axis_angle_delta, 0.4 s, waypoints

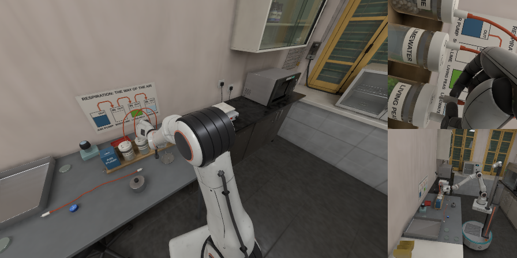R 775 183 169, 81 -36 -45, 45 89 9, 0, tips 24 51 154, 26 79 156, 9 64 89, -15 61 79, -31 60 72. Base. Camera 24 130 719, 75 -25 -62, -31 -95 0

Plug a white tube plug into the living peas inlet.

position: -0.1 0.1 -0.5; gripper: 0.1; thumb: 0.3 1.9 -1.0; index: 0.4 -1.9 -1.1; middle: 0.0 0.0 0.0; ring: 0.0 0.0 0.0; little: 0.1 0.0 0.0
base: 0.0 0.0 0.0
